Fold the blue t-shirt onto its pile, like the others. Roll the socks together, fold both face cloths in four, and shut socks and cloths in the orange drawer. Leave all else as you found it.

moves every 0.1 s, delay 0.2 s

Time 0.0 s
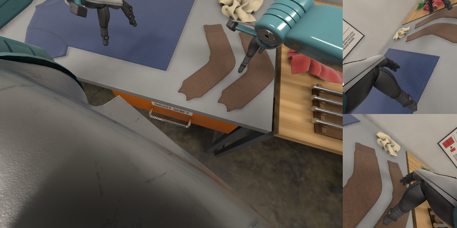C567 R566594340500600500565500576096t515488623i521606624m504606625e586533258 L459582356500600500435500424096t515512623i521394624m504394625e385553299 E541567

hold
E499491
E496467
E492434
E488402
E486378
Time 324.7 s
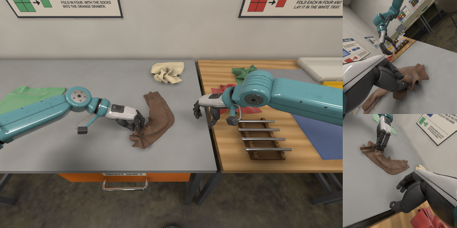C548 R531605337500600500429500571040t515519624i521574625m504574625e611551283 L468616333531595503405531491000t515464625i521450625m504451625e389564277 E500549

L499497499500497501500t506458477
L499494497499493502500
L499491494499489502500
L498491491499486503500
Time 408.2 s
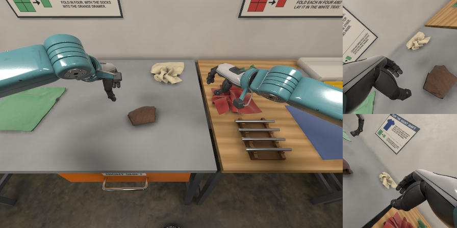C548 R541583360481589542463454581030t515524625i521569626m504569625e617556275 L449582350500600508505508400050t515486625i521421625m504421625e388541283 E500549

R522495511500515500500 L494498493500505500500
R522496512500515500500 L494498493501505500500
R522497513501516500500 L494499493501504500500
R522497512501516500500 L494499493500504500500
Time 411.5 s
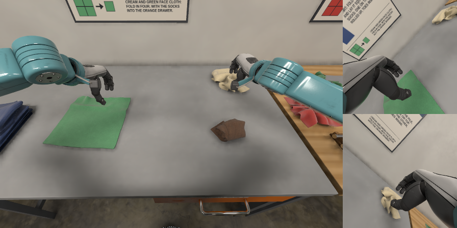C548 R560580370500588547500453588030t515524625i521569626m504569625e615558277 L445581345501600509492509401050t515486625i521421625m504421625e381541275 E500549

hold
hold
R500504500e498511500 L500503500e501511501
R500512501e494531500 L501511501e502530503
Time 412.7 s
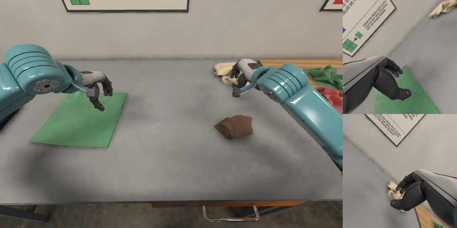C548 R560580363500589546500454589030t515524625i521569626m504569625e606580270 L445581338501600508492509401050t515486625i521421625m504421625e384560272 E500549

R500499499
hold
hold
Re505493501
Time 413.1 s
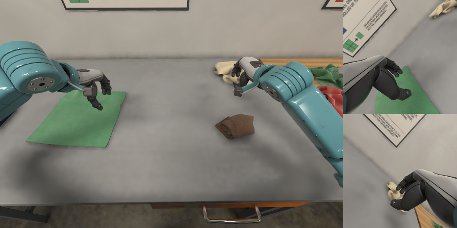C548 R560579363500588547500453588030t515525625i521569626m504569625e605581271 L445580338501600509492510401050t515486625i521421625m504421625e384561272 E500549

Re514482502
Re519474503
Re519471503
Re516471503
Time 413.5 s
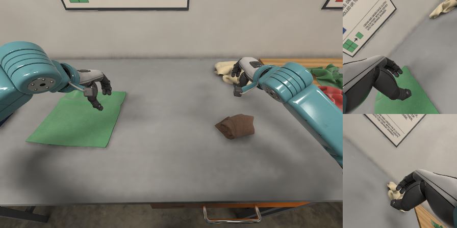C548 R560579363500588547500453588030t515525625i521569626m504569625e610574271 L445580338501600509492509401050t516486625i521421625m504421625e384561272 E500549

Re514471503
Re512472503
Re510473503
Re508473503
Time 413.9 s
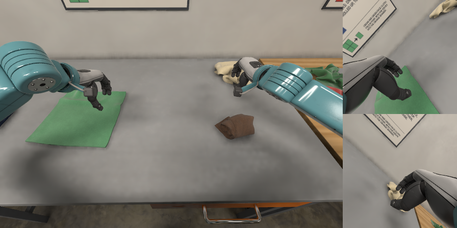C548 R560579363500588547500453588030t515524625i521569626m504569625e616562272 L445580338501600509492509401050t516486625i521421625m504421625e384561272 E500549

Re505476503
hold
hold
hold
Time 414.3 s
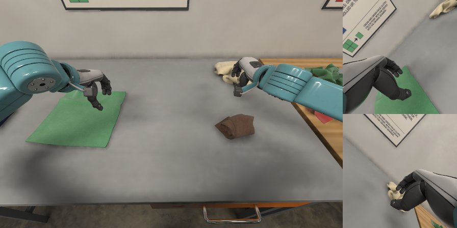C548 R560579363500588547500453588030t515525625i521569626m504569625e618554273 L445580338501600509492509401050t515486625i521421625m504421625e384561272 E500549

hold
R507501511t500505500i500495500m500497501 L501500499
R515502523500499500500t500506500i500494500m500496501 L502500499499500500500
R522504533500498500500t500506500i500494500m500495500e497495505 L503501499
R525506538500497500500t500505500i500495500m500494500e495494508 L503501499
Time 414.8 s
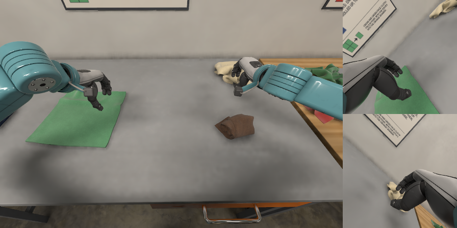C548 R561580364500588547500453588028t515525625i521568626m504569625e618554274 L445580338501600509492509401050t515486625i521421625m504421625e385561272 E500549

R525508538500497499500t500504499i500496499m500497499 L503501498499499500500
R524511535500497500500t501513496i500491497m500495498 L503501499
R522512532500497500500t500501500i500499500m500498500 L502500499499500501500
R519513529i500502501 L502500499
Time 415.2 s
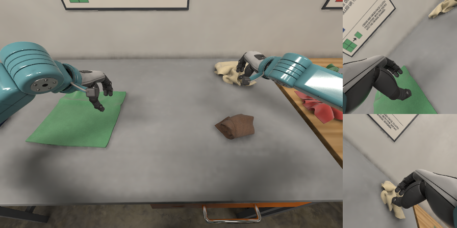C548 R572583381498589546496454589013t515533624i521560625m504562625e615552278 L446581337501600508493508401050t516486625i521421625m504421625e386561273 E500549

R515514525499498500500 L501500500499500500500
R514516521499498500500
R513518517499498499500
R510520514
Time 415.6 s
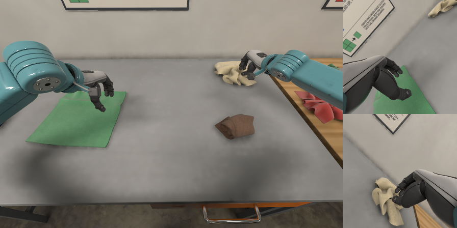C548 R579588392497589545494455589011t515534624i521560625m504560626e611552282 L447581337500600507492507401050t515486625i521421625m504421625e386561274 E500549

R505519509500499500500
R502517503
R501514500
R500512500500500500500
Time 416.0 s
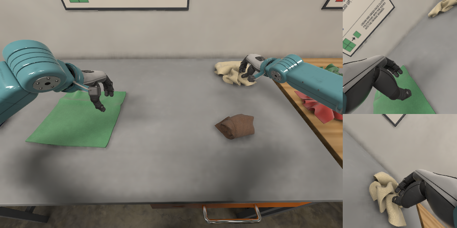C548 R583596398496590544491456589012t515534624i521560625m504560626e605554286 L447581337500600507492507401050t515486625i521421625m504421625e386561274 E500549

R500510500
R500507500
hold
Rt499498500
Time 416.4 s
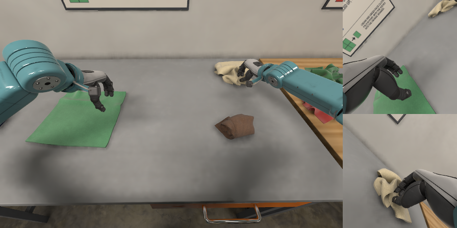C548 R583600398496590544491456589011t516534624i521560625m504560626e605556286 L447581337500600507492507401050t515486625i521421625m504421625e386561274 E500549

hold
R501503500
hold
Rt499497501m500500499
L501500500
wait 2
Rt499496501
Ri501500500
Rm500499501
R499503499
R496503498498501500500t499496501
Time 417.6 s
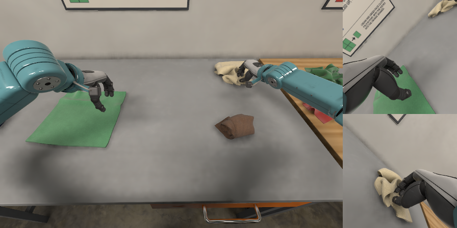C548 R583601398496590544491456589011t515534624i522560625m504561625e605556286 L447581337500600507492507401050t515486625i521421625m504421625e386561274 E500549

R491503496i499500500
R485502493497501500500
R481501491497501499500t501495501e501500499
R478501490497502499500t502495501
